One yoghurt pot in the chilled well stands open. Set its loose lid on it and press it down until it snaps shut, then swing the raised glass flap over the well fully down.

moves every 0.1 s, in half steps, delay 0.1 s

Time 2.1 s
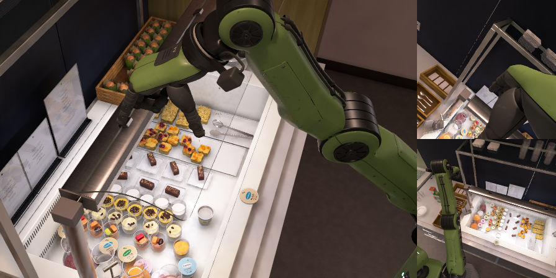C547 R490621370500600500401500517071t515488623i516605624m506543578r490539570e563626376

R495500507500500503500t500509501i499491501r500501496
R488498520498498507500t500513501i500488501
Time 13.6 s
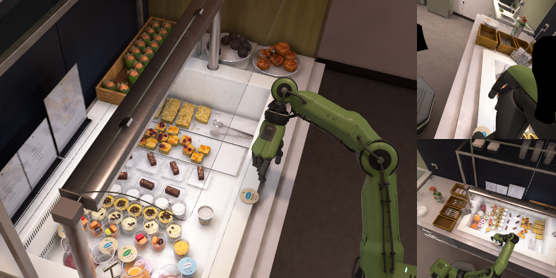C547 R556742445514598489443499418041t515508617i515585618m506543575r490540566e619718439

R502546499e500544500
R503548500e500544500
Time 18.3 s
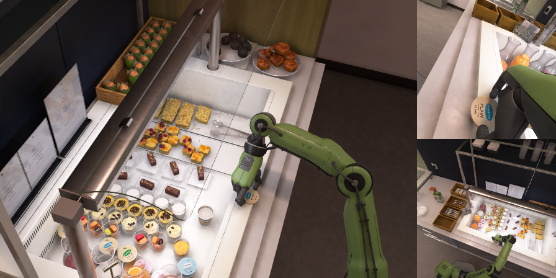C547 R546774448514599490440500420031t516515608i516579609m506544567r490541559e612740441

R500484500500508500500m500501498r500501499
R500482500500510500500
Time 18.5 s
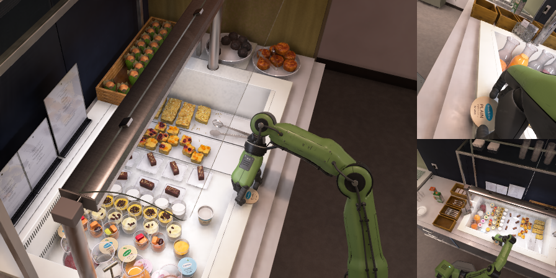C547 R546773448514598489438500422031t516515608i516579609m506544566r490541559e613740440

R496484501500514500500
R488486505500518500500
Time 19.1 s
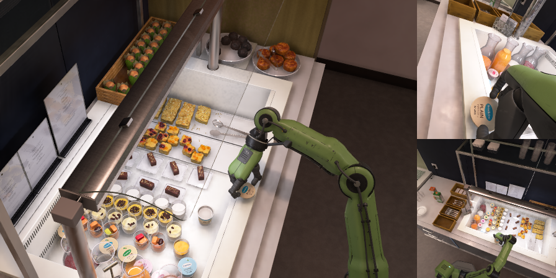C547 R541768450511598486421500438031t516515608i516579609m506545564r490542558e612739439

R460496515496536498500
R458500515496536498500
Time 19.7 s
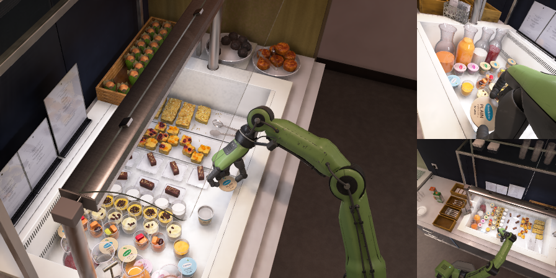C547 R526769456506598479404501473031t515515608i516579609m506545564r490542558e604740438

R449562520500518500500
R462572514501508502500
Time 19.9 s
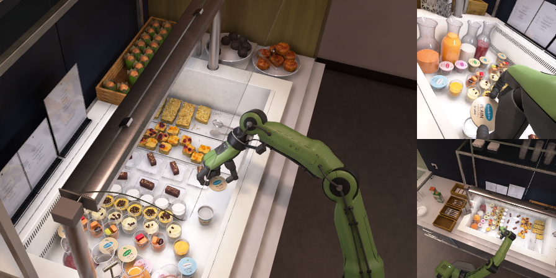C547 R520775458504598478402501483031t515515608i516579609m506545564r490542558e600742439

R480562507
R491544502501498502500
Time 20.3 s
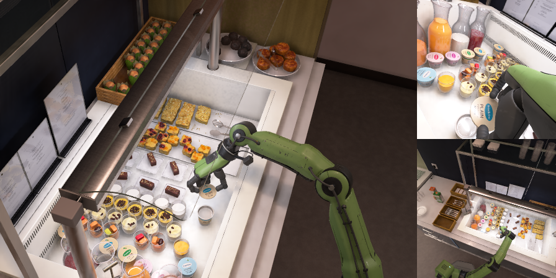C547 R516787460504598478401500483031t515515608i516579609m506545564r490542558e600745441

R500500500500500500500
hold
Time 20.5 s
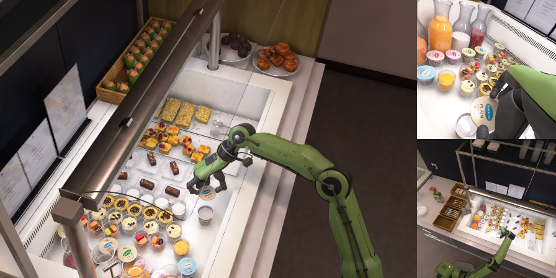C547 R515787460504598478401500483031t515515608i516579609m506545564r490542558e600745441

R500502500
R500512494502496499500
R501526489500494497500
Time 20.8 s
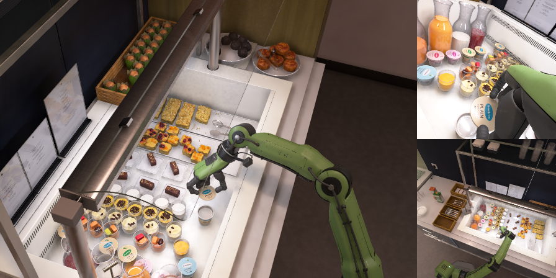C547 R516788459504598479402500482031t515515608i516579609m506545564r490542558e599745441

R501542486500492497500
R501548486500490500500
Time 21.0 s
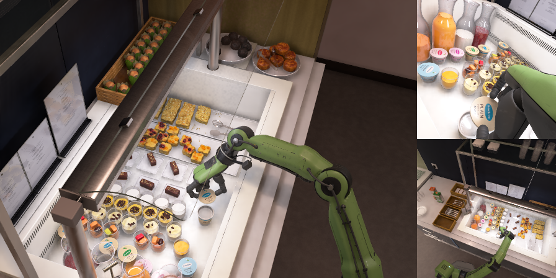C547 R516792458506598479402501479031t515515608i516579609m506545564r490542558e599746442

R501542489500492500500
R499530493t501504499
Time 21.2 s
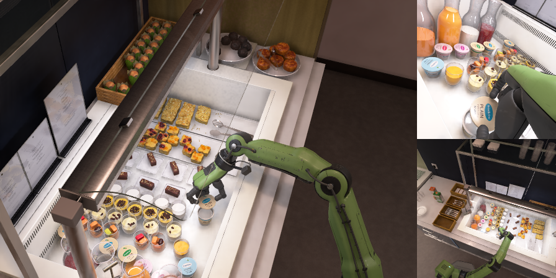C547 R516797457506598479403501476031t515515608i516579609m506545564r490542558e600746443

R500516497500498500500
hold
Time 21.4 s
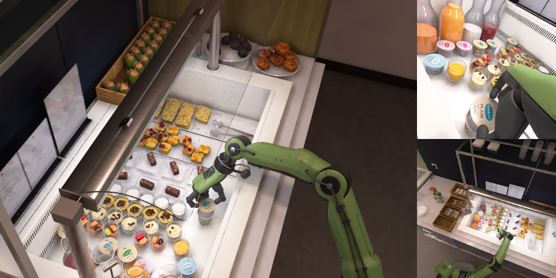C547 R516799456507598479403501475031t516515608i516579609m506545564r490542558e600747443

R500500500
hold
hold
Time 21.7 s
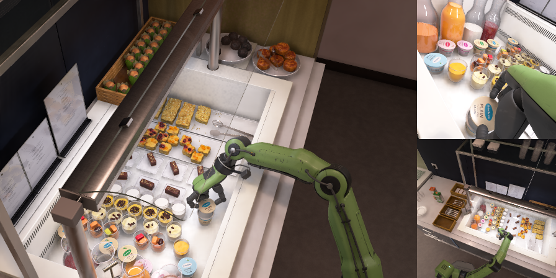C547 R516800456507598479403501475031t516515608i516579609m506545564r490542558e600747443

R499510498
R497520497
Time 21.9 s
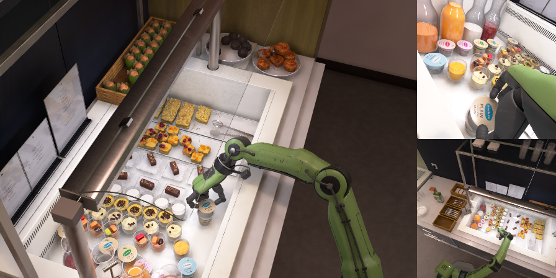C547 R516800456507598479403501475031t516515608i516579609m506545564r490542558e600747443

R497526497
R497524497
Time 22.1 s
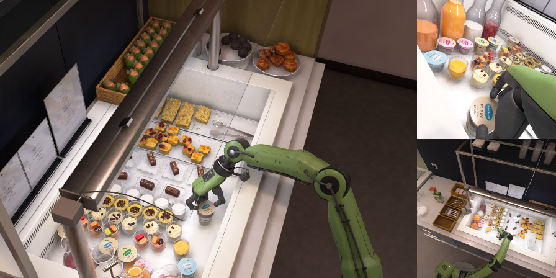C547 R515803456507598479403501475031t516515608i516579609m506545564r490542558e599748444

R500522497
R500516500500498500500
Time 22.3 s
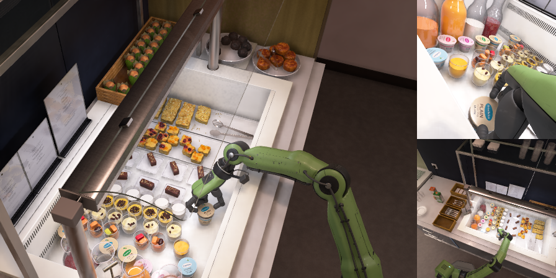C547 R515806456507598479403501475031t516515608i516579609m506545564r490542558e599749444

R500512500
R499512498
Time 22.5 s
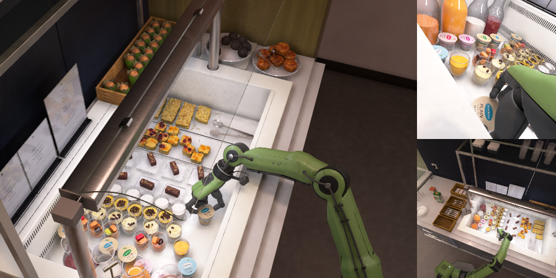C547 R515807456507598479403501474031t516515608i516579609m506545564r490542558e599749445

hold
hold
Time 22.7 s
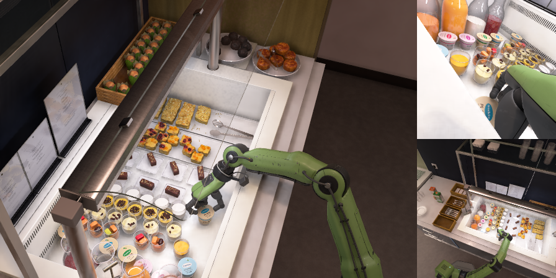C547 R515807456507598479403501474031t517515608i516579608m506545564r490542558e599749445

R500504500t500503500i500497500
R500502500t500501500i500499500
R500500500t500499501i500501501
R500498500t499498503i499502504
R500492500t499496506i499504506
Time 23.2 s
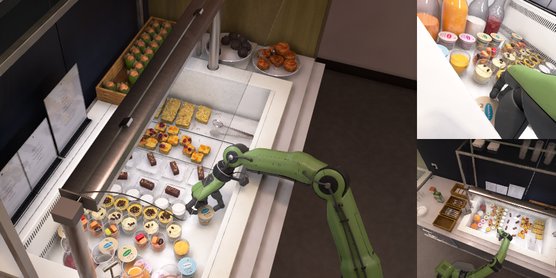C547 R515807456507598479403501474032t517515608i516579609m506545564r490542558e599749445

R500484500t500495507i500505507
R500480500500502500500t500496505i500503505m500500502r500499502
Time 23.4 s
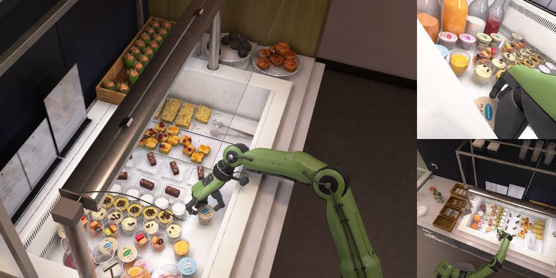C547 R515806456507598479403501474036t516512612i515582613m506545564r490542558e599749444

R499482498m500499505r500499505
R499488498t499499501m500499507r500499505
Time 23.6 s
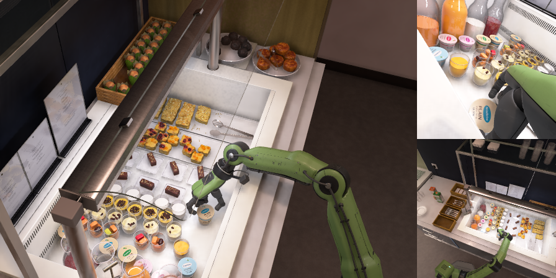C547 R515804456507598479403501475040t516509616i515585617m506544565r490541559e599748444

Rm500499507r500499505
Rr500499504
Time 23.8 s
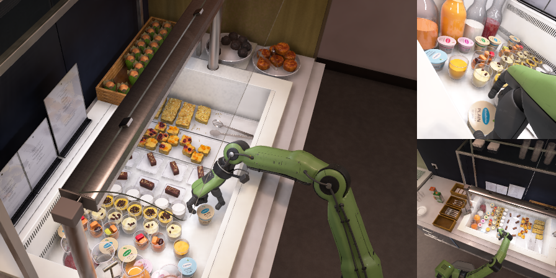C547 R515803455507598479403501475040t516509616i515584617m506543570r490541563e599748444

Rm500500503
Rt500503496i500496493
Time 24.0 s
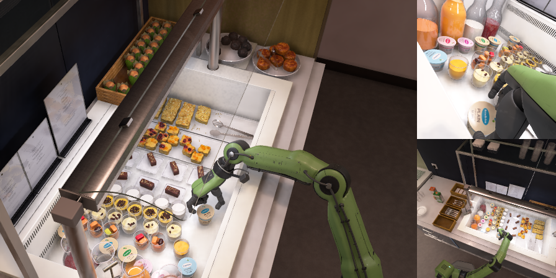C547 R515803456507598479403501475040t515509616i515584617m506543573r490540565e599748444

R501500502500500503500t501512490i501489490
Ri501489492
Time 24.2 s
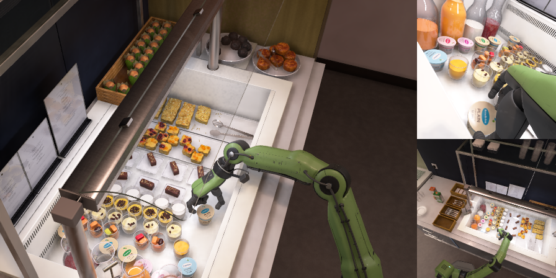C547 R515803456506598479403501475036t515511614i515581614m506543574r490540566e600748444

R503502500t501510494i501490497
Ri501494499
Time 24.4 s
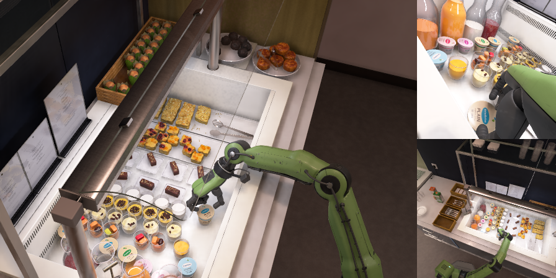C547 R515803456505598479403500475024t516520607i516574608m506543574r490540566e600748444

R500504500t501502500i501495500
R500506500i501497500
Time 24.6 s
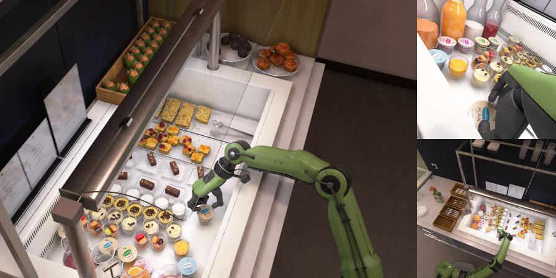C547 R515803456505598479403500475019t516523607i517569608m506543574r490540566e600748444

R500508500500500500500t500501500
R500508500t500503500i500499500
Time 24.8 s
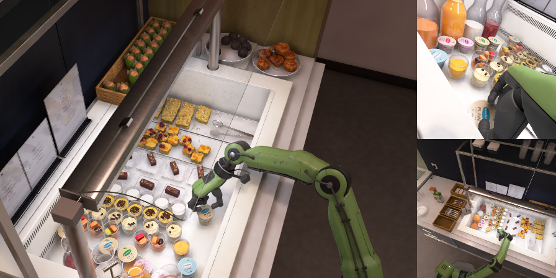C547 R515804456505598479403500475017t517523607i518568608m506543574r490540566e600748444

R502508499t500501499i500499499
R502508499t500503499i500496499m500500499r500500499
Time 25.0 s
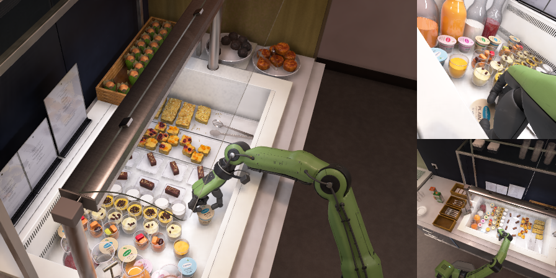C547 R515805456505598479403500475016t517524607i518567608m506543574r490540566e600749445

R500506500t501503500i500499500m500501500r500501500
R500506500t500503499i500498499m500500499
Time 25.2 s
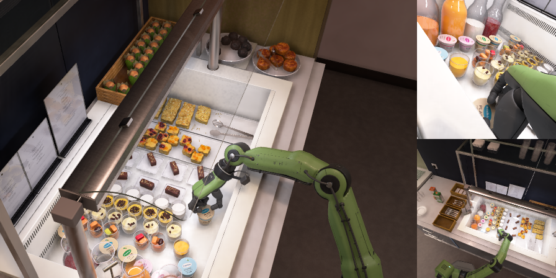C547 R515806456505598479403500475014t517526606i518565607m506543574r490540565e600749445

R502508499500498500500t501501500i500502500m500500501r500500501
R502510499
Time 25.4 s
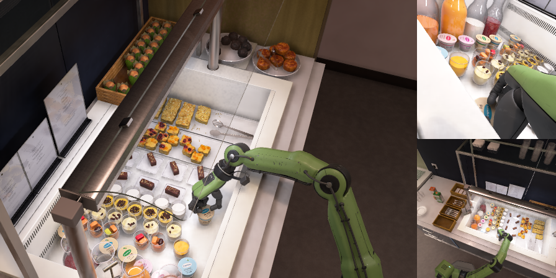C547 R515807456505598479403500475012t517528606i518565607m506544573r490541566e600749445

hold
Rt500499501
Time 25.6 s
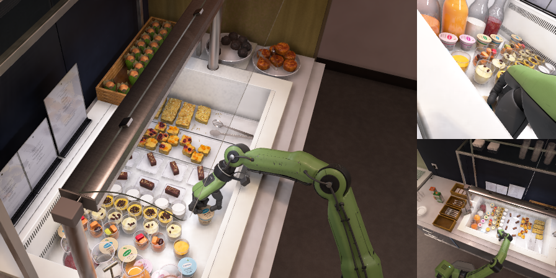C547 R516807456505598479403500474011t518528605i518566607m506543574r490540566e600749445

Ri499501501
Rt499498502
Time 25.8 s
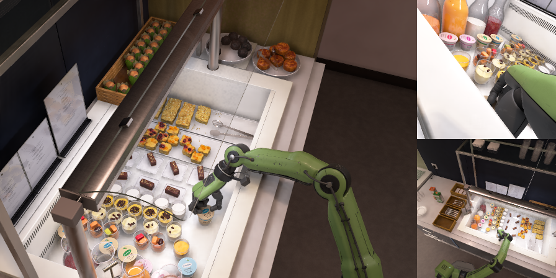C547 R516807456505598479403500474011t518528605i518566607m506543574r490540566e600749445

R500506500
R500512500
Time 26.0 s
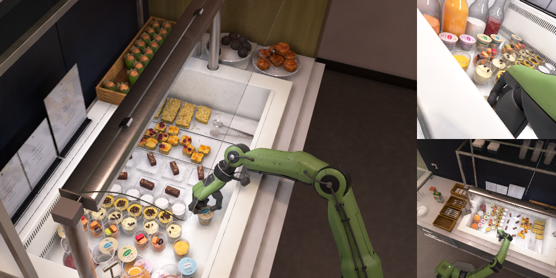C547 R516807456505598479403500474011t518528606i517566607m506543574r490540566e600749445

R500520497i499501501
R500524497499498498500
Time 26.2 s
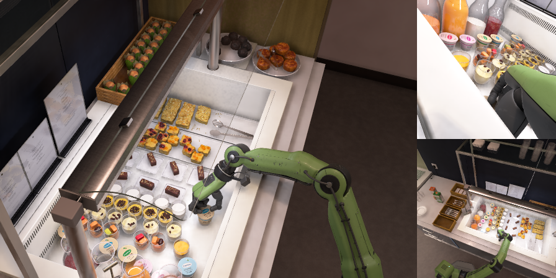C547 R516807456505598479403499474011t518528606i517566607m506543574r490540566e600749445

R500528497t499498502i499502502
R500532497t499497503
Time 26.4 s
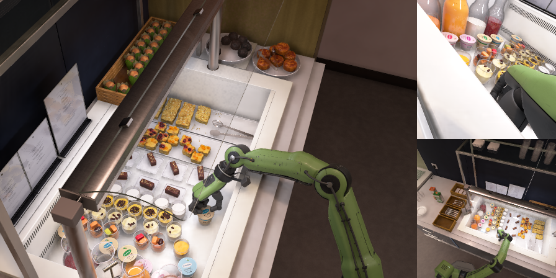C547 R516807455505598479403499474011t517528605i517566607m506543574r490540566e600749445

R500536497
Ri499502503
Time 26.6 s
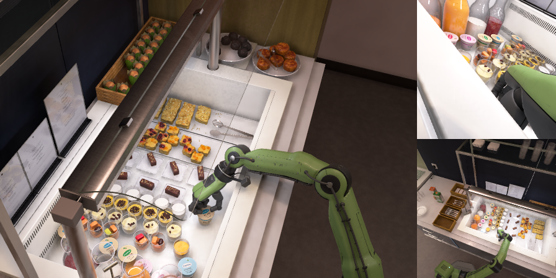C547 R516808455504598480403499474012t517528605i518566606m506543574r490540566e600749445

R502534499t499497504
R502526499
R500516500497500497500i499502504
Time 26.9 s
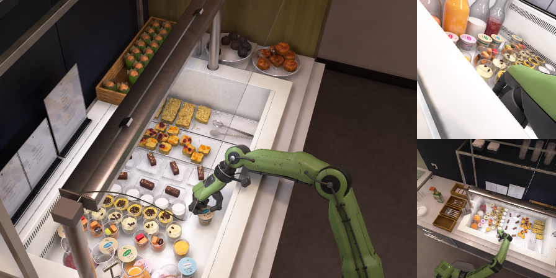C547 R516807455505598480404499474011t518528605i517566607m506543574r490540566e600749445

R498510501t499496504
R498504501
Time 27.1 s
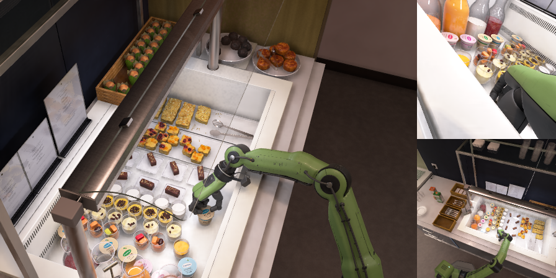C547 R516807455505598479403500474011t517528607i517566608m506543574r490540566e600749445

Rt499496503
R500506500i499503502
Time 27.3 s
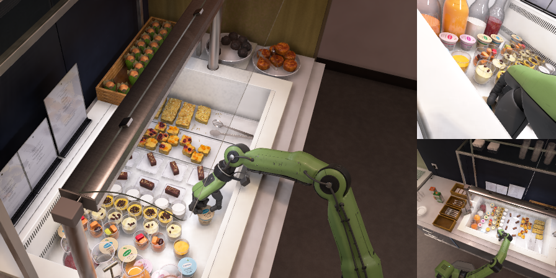C547 R516807456506598479403500474012t517528608i517566609m506543574r490540566e600749445

Rt499496502i499503501
hold
R500506500t499496501
R500500500500502500500i499503500
R497492500
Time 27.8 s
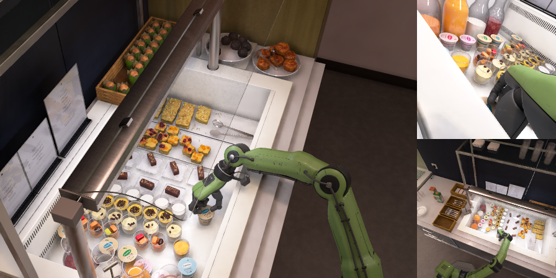C547 R516807456506598479403500474015t517526608i517568609m506543574r490540566e600749445

R497484500502502499500i500501499
R499478498t500501499i500498499
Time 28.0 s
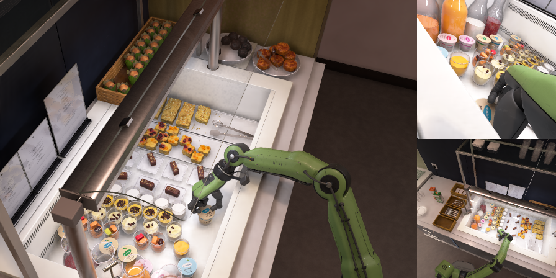C547 R515805456506598479403500475017t516524609i517569609m506543574r490540566e600748444

R500484497t501503498
hold
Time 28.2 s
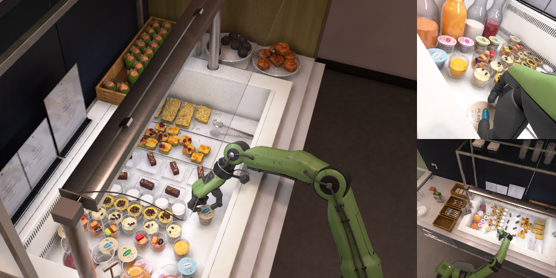C547 R515803455506598479403501475015t517525608i517568608m506543574r490540566e600748444

Ri500499499
hold
hold
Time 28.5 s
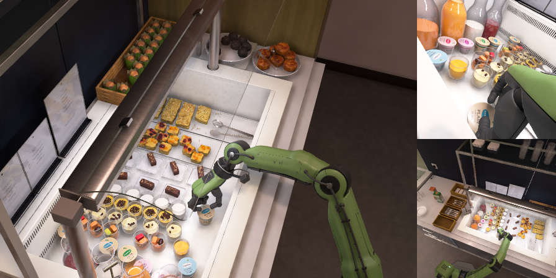C547 R515803455506598479403501475013t517527607i517567608m506543574r490540566e600748444

R500494500
R500486500e497486500
R500474500e498474501
